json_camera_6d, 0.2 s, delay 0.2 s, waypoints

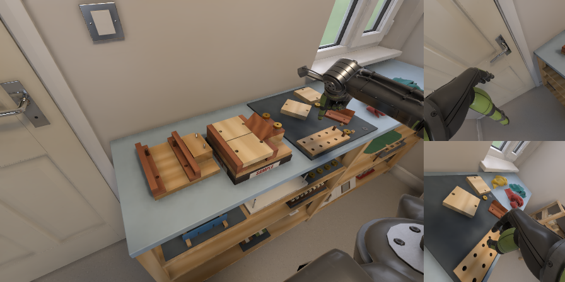R 399 -98 692, 5 69 72, 67 -55 49, 9, tips 15 30 125, 15 64 125, 7 44 74, -9 40 66, -21 39 60. L -500 21 265, 1 73 69, 45 61 -65, 96, tips 15 12 123, 21 -106 124, 4 -106 125, -13 -107 122, -28 -104 102. Base. Camera 515, 0 -73 -69
{"right": {"position": [0.399, -0.098, 0.692], "rotation": [-0.737, -0.461, 0.494, 0.675, -0.553, 0.490], "gripper": 0.009, "thumb": [0.015, 0.030, 0.125], "index": [0.015, 0.064, 0.125], "middle": [0.007, 0.044, 0.074], "ring": [-0.009, 0.040, 0.066], "little": [-0.021, 0.039, 0.060]}, "left": {"position": [-0.500, 0.021, 0.265], "rotation": [0.894, -0.310, 0.322, 0.447, 0.611, -0.653], "gripper": 0.096, "thumb": [0.015, 0.012, 0.123], "index": [0.021, -0.106, 0.124], "middle": [0.004, -0.106, 0.125], "ring": [-0.013, -0.107, 0.122], "little": [-0.028, -0.104, 0.102]}, "base": [0.000, 0.000, 0.000]}

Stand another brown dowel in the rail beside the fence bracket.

{"right": {"position": [0.477, -0.086, 0.727], "rotation": [-0.624, -0.532, 0.573, 0.780, -0.476, 0.407], "gripper": 0.008, "thumb": [0.015, 0.031, 0.124], "index": [0.015, 0.064, 0.125], "middle": [0.007, 0.044, 0.073], "ring": [-0.009, 0.040, 0.066], "little": [-0.021, 0.039, 0.060]}, "left": {"position": [-0.500, 0.021, 0.265], "rotation": [0.894, -0.311, 0.322, 0.447, 0.611, -0.653], "gripper": 0.096, "thumb": [0.015, 0.011, 0.123], "index": [0.021, -0.106, 0.124], "middle": [0.004, -0.106, 0.125], "ring": [-0.013, -0.107, 0.122], "little": [-0.028, -0.104, 0.102]}, "base": [0.000, -0.001, 0.000]}
